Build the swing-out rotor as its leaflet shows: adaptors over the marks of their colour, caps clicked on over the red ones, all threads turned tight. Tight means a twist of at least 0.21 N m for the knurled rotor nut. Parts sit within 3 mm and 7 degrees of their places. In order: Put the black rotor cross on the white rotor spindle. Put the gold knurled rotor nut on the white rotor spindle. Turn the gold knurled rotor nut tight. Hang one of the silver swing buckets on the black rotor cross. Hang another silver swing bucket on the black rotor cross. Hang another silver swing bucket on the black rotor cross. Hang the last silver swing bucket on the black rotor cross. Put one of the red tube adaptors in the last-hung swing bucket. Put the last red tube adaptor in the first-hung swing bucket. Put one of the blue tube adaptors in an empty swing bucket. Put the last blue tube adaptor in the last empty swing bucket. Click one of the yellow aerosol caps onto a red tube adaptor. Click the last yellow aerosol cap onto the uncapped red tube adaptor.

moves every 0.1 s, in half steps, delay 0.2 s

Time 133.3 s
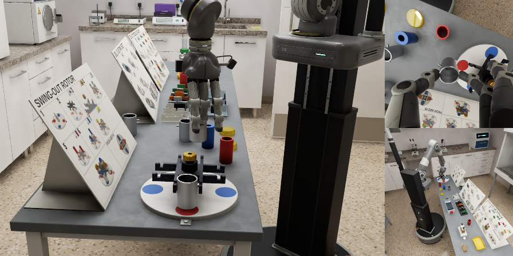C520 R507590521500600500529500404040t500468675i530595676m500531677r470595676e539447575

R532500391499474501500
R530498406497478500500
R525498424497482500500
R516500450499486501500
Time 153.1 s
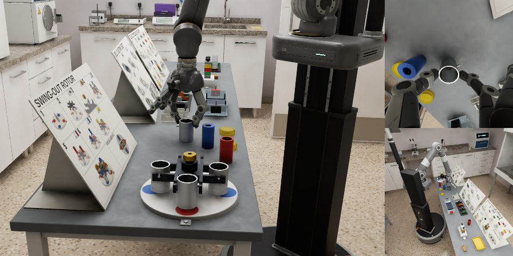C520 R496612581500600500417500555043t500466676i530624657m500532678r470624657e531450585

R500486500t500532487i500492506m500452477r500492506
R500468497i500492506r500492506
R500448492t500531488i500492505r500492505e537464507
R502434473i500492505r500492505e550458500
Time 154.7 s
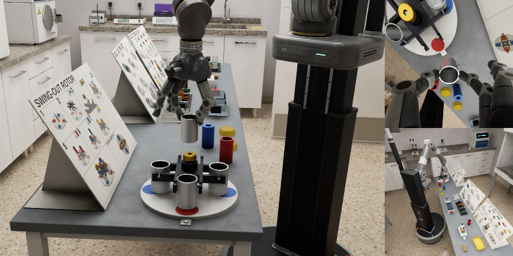C520 R499590519500600501420499561040t500468675i530595676m500531677r470595676e552448555

R502500452
R502500476
R500500492
hold
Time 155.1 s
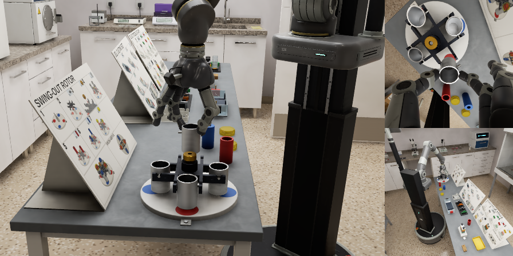C520 R500591505500600501421500562040t500468675i530595676m500531677r470595676e553451550

hold
hold
hold
R501502501
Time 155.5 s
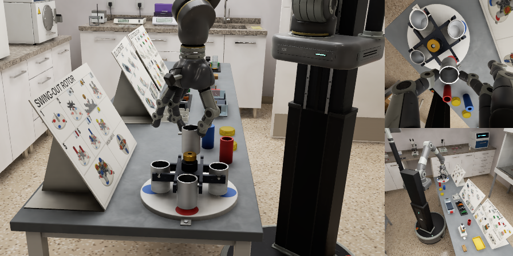C520 R500591504500600500421500562040t500468675i530595676m500531677r470595676e553451550

R500506503
R500512503
R500516500
R500516500
R500514500
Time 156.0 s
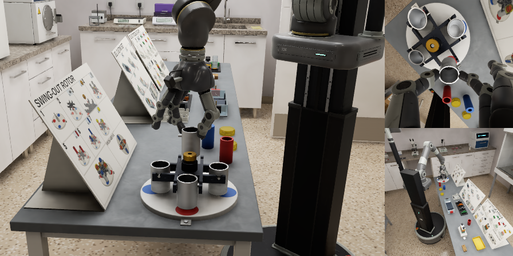C520 R500593505500600500421500562040t500468675i530595676m500531677r470595676e552453549

R500516500
R500520500
R500528500
R501534499
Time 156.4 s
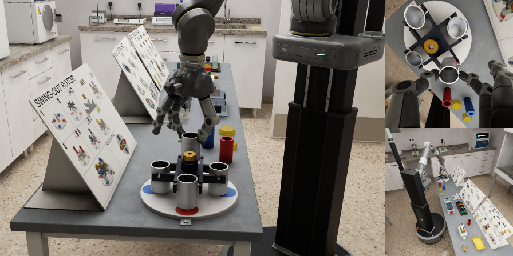C520 R500597505500600500421500562040t500468675i530595676m500531677r470595676e550455548

R501536499
R501532499
R500524500
R500516500
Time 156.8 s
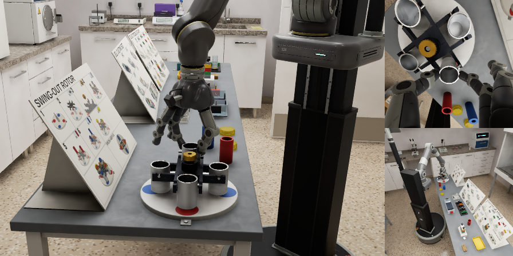C520 R500605504500600500421500562040t500468675i530595676m500531677r470595676e548460545

R500508500e493504501
Re494502503
hold
hold
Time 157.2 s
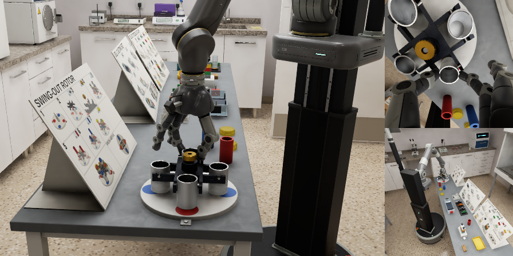C520 R500607504500600500421500562040t500468675i530595676m500531677r470595676e547461545

Rt500516495m500474491
Rt500499500m500499500
Rt500499500m500501500
Rt500498500m500503500
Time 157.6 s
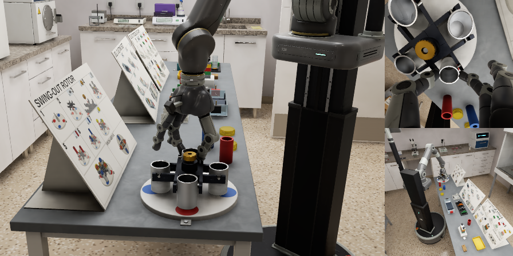C520 R500607504500600500421500562042t500466675i530595676m500531678r470595676e547461545

Rt500497500m500503500
hold
Rm500503500
hold
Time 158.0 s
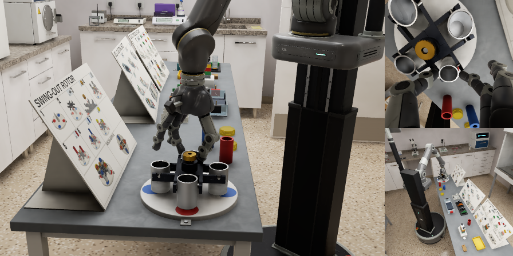C520 R500607504500600500421500562047t500464675i530595676m500534677r470595676e547461545

hold
Rt500498500
hold
Rm500502501
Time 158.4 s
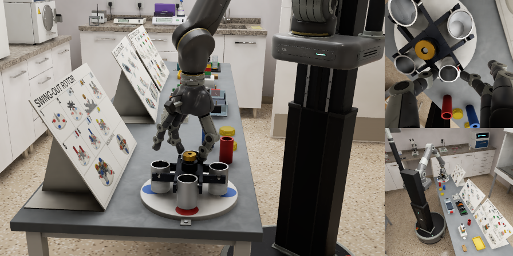C520 R500607504500600500421500562049t500463675i530595676m500536677r470595676e547461545

hold
R500502500
R500500500t500501500
R500490500
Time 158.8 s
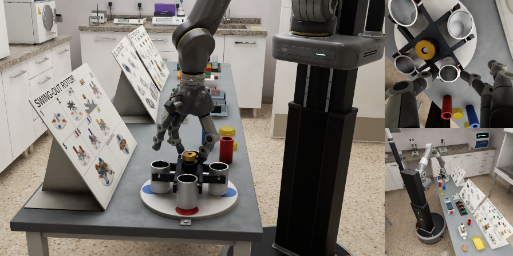C520 R500607504500600500421500562051t500462675i530595676m500536678r470595676e547461545

R499476501t500500501i500530481m500499500r500530481
R500456503t500503500i500527483m500493499r500527483
R500442508t500500501i500521485m500499500r500521485
R499442525i500508493r500508493
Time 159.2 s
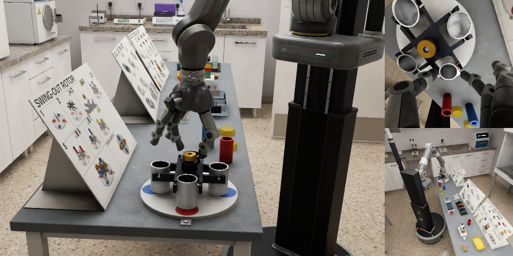C520 R500602505500600500421500562049t500463676i530616664m500535678r470617664e549457546

R500452550t500499500
R496470578m500501500
R495486600i500501499
R493496616501500499500
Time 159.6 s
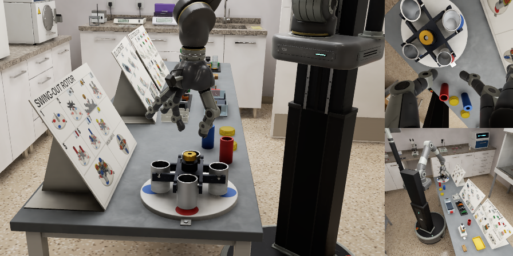C520 R500592515500600500421500562050t500462676i530624657m500535678r470624657e552448555

R494498623
R496500627
R496500627
R494500626
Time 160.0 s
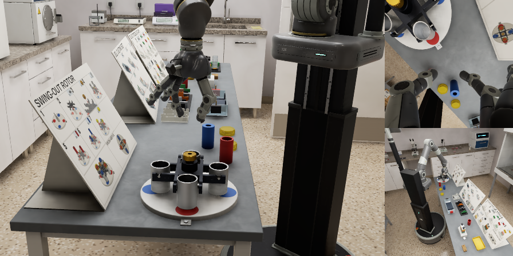C520 R499591542500600500421500562050t500462676i530624657m500535678r470624657e550442568

R494500626
R494500626
R494500626
R496500627e489492568
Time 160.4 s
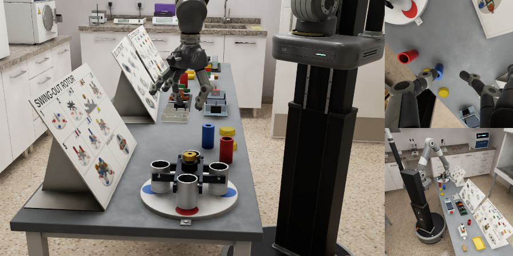C520 R498591570500600500421500562050t500462676i530624657m500535678r470624657e548438582

R496500627e491494569
R494500626
R494500626
R494500626
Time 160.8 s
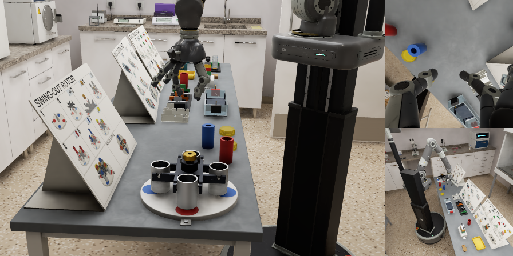C520 R496591598500600500421500562050t500462676i530624657m500535678r470624657e546436597

R494500626
R494500626
R494500626
R496500627
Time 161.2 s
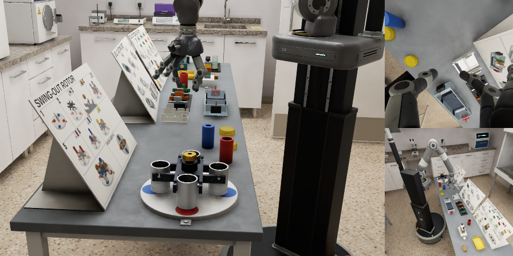C520 R495591626500600500421500562050t500462676i530624657m500535678r470624657e544437612

R496500627
R494498626
R494500626
R494500626
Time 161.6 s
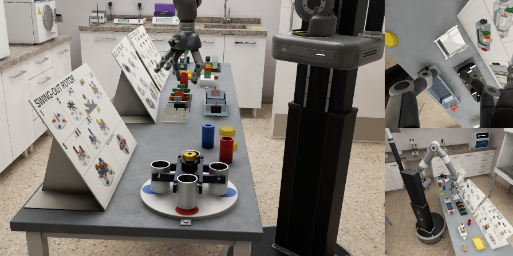C520 R494591654500600500421500562050t500462676i530624657m500535678r470624657e543441626

R494500626
R496500624e499530566
R494500626501502501500
R496500627
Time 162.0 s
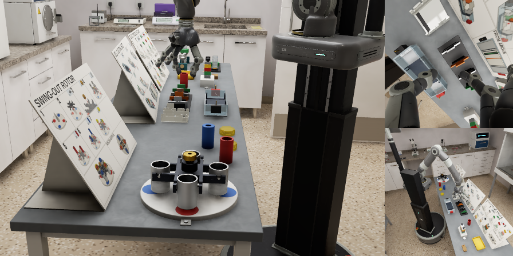C520 R493591685500600500421501562050t500462676i530624657m500535678r470624657e542447640

R494500626
R494500626
R496500627
R496500627
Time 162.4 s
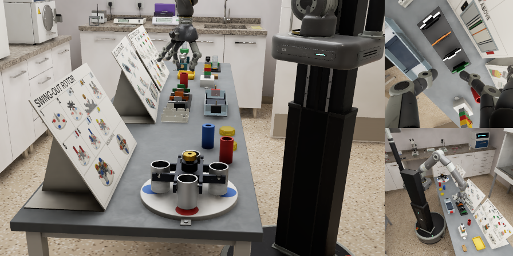C520 R492591710500600500422500562050t500462676i530624657m500535678r470624657e541457654

R496500624
R494502620
R495506614
R495518603
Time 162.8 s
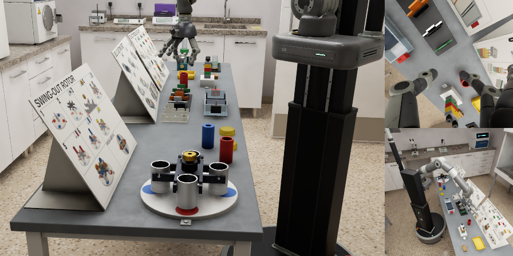C520 R491591738500600499422501562050t500462676i530624657m500535678r470624657e540473668

R497528585
R497526558
R497518532
R498508513
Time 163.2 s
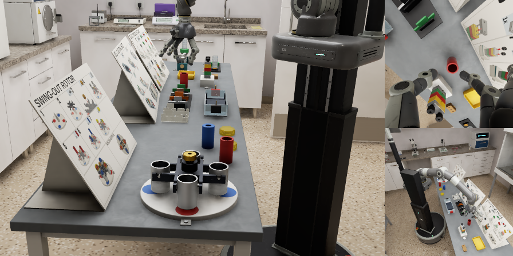C520 R490596756500600499422501562050t500462676i530624657m500535678r470624657e540492679

hold
hold
R500500500
R499504501
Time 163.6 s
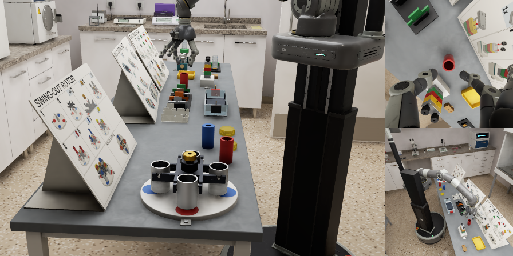C520 R490597758500600500422500562050t500462676i530624657m500535678r470624657e540495680

R500508500
R500518500
R500526500
R500536500
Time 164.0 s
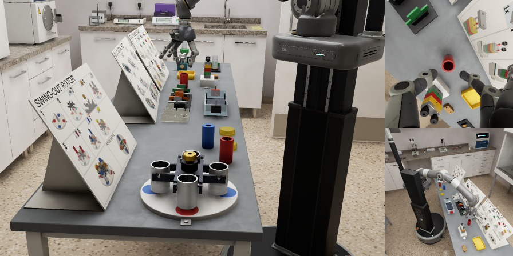C520 R490599758500600500422500562050t500462676i530624657m500535678r470624657e540496680

R500540500
R500536500
R500530500t500504500m500496500
R500520500t500505500m500495500
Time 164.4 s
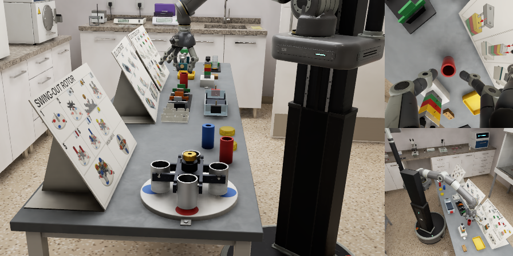C520 R490608758500600500422500562050t500462676i530624657m500535678r470624657e540502681

R500512500t500505500m500495500
R500504500t500505500m500495500
Rt500505500m500495500
Rt500505500m500495500
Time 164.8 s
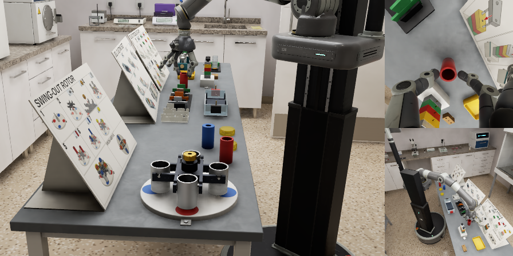C520 R490611758500600500422500562039t500467676i530624657m500530678r470624657e539504681

Rt500501500m500499500
Rt500511497i500497503m500482494r500497503
Rt500523491i500495505m500465484r500493506
R500498500t500532486i500493506m500454476r500493506
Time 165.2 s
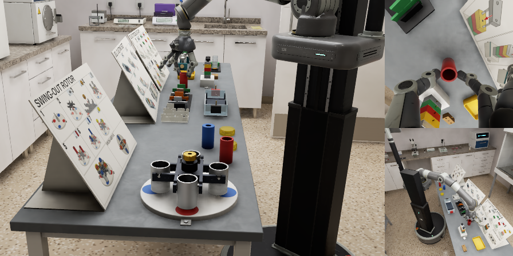C520 R490611758500600500422500562034t500470676i530624657m500527678r470624657e539504681

R500490500i500492506r500492506
R500480497i500492506r500492506
R502460485i500492506m500454476r500492506
R503444468i500492505r500492505
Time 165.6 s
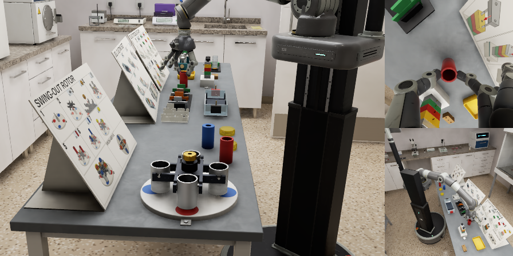C520 R490609758500600500422500562031t500472675i530615665m500526677r470614665e540502681

R501424445i500492505r500492505e493398457
R503414424499498499500i500492505r500492505e492384439
R503410404i500492505r500492504e490378419
R505412386499498499500e498380409
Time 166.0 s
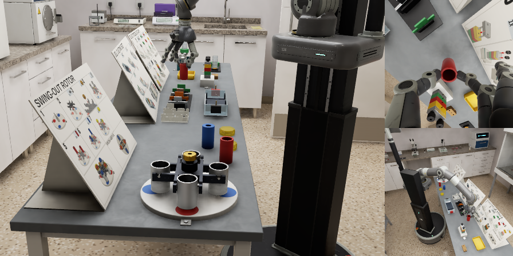C520 R490593747499600501421499562031t500472675i530605671m500526677r470605672e539480672

R506426377499498499500
R507444376499498499500r500495502
R507466379497498497500
R504482378497496497500
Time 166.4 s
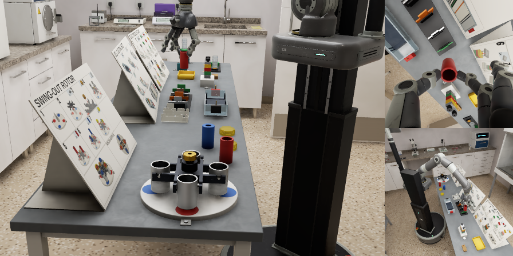C520 R491577721499600501420498561031t500472675i530600675m500526677r470598675e541455652

R503494377
R504498376499498499500
R506500377499498499500
R506500377
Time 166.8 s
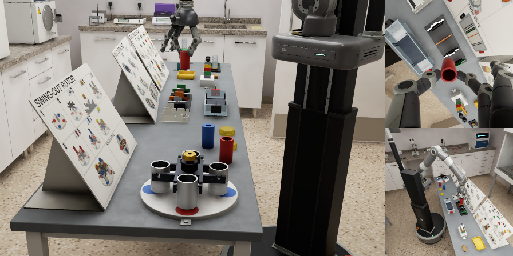C520 R492575694499600501419499559031t500472675i530599675m500526677r470595676e545443637

R506500377499498499500
R506498377499496499500
R506498377
R504500378499498499500
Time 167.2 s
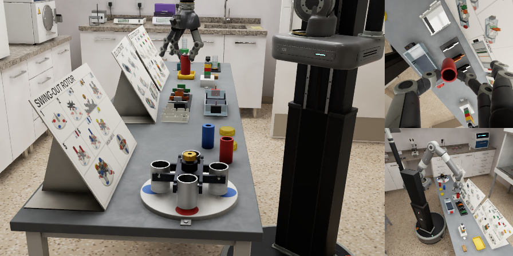C520 R493575667499600501418499557031t500472675i530599675m500526677r470595676e549436623

R504500378499496499500
R504500378
R506500380
R507500379497498500500
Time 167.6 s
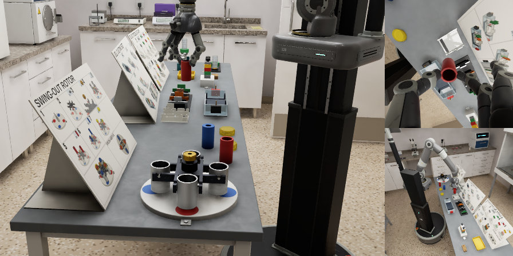C520 R494575640500600501417499556031t500472675i530599675m500526677r470595676e554432612

R504500378497496500500
R504498378
R507500379499498499500
R507500379500498500500
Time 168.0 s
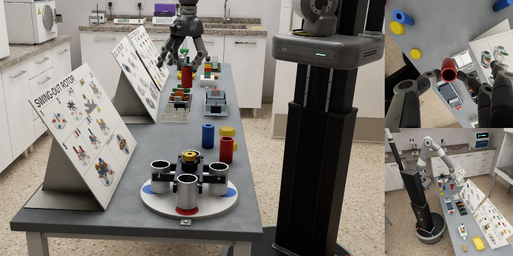C520 R495575613500600501416499554031t500472675i530599675m500526677r470595676e558430602

R504498378500496500500
R504498378
R504500378
R504500378497498500500
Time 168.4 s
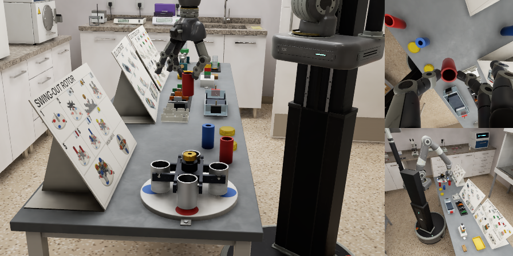C520 R497575586500600501415499553031t500472675i530599675m500526677r470595676e559430593

R506500380497496500500e494510464
R506500380e491512461
R504500378500498500500e492514456
R506500377500496500500
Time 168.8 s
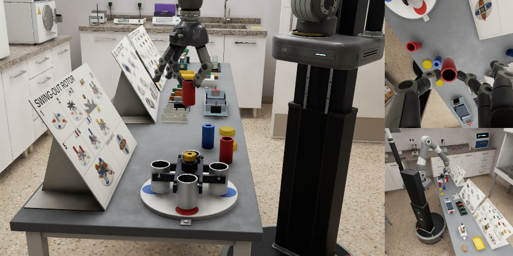C520 R498575559500600501414500551031t500472675i530599675m500526677r470595676e558432583

R506502377
R504506381499498501500
R506518383499498501500
R506530383497496500500
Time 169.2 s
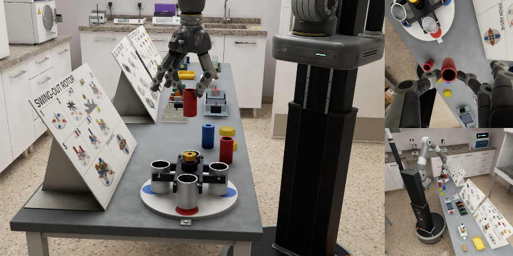C520 R499576532500600501413499550031t500472675i530599675m500526677r470595676e556437571

R505538397
R503542415
R502534443
R501520466
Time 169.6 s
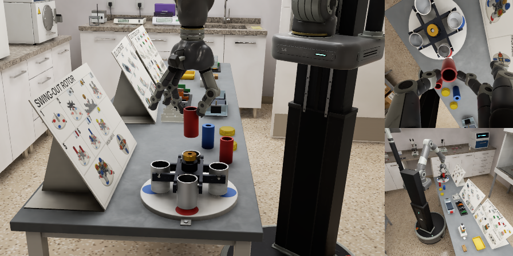C520 R500584509501600501412500548031t500472675i530599675m500526677r470595676e552446558

R500508486
R500502497
hold
hold
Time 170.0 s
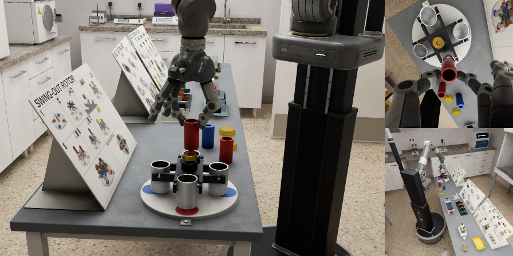C520 R500586504500600500412500548031t500472675i530599675m500526677r470595676e551449554

hold
hold
hold
R500500503
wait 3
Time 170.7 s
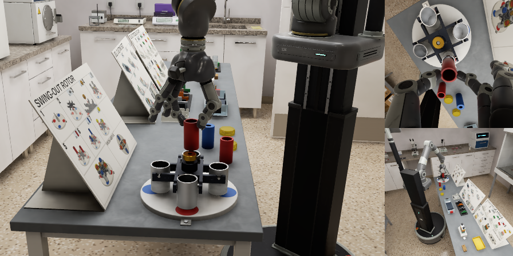C520 R500587505500600500412500548031t500472675i530599675m500526677r470595676e551449555

R499502499
R499508499
R500514500
R500518500
R500518500
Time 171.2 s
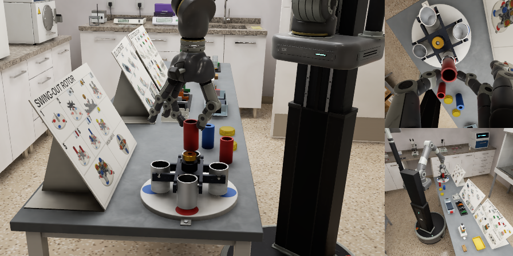C520 R500588505500600500412500548031t500472675i530599675m500526677r470595676e550450554

R500516500
R500518500
R500526500
R501532499
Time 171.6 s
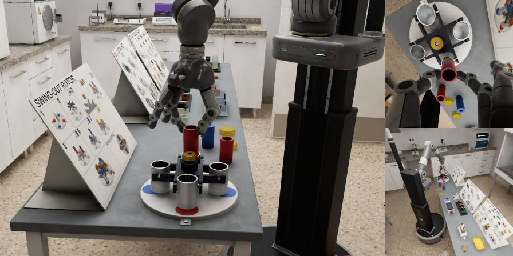C520 R500592505500600500412500548031t500472675i530599675m500526677r470595676e549452552

R501536499
R500538500
R500534500
R500526500
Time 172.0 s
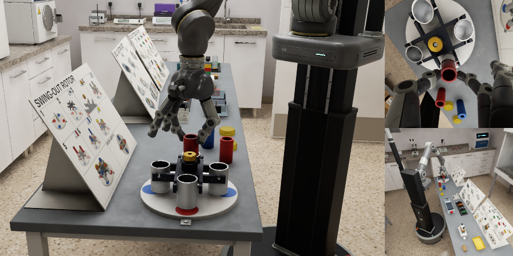C520 R500599504500600500412500548031t500472675i530599675m500526677r470595676e546457549

R500518500
R500510500
hold
hold
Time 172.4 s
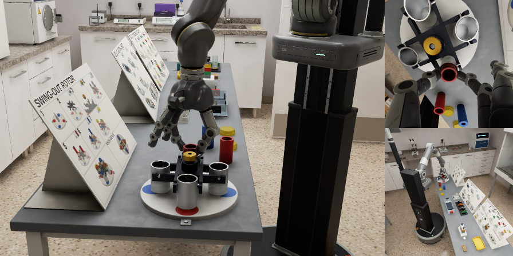C520 R500605504500600500412500548031t500472675i530599675m500526677r470595676e545459548

hold
Rt500516495m500475491
Rt500499500m500499500
Rt500498500m500501500
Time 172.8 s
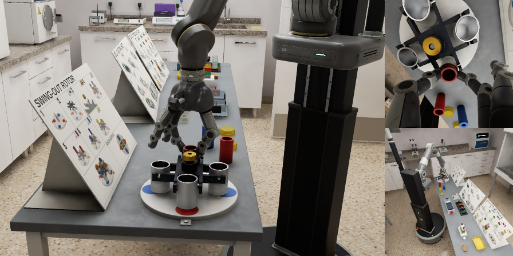C520 R500605504500600500412500548031t500472675i530599675m500526677r470595676e545459548

Rt500498500m500502500
Rt500497500m500503500
hold
Ri500502499r500502499
Ri500505497m500501500r500505497
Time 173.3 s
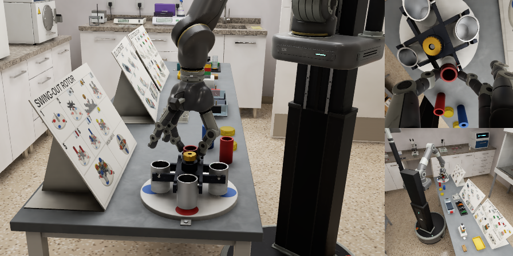C520 R500605504500600500412500548039t500468675i530599675m500530678r470595676e545459548

Rt500499500i500514491m500501500r500516492
Rt500499500i500518488m500502500r500517490
Rt500499500i500515490r500516490
Ri500511491r500515489
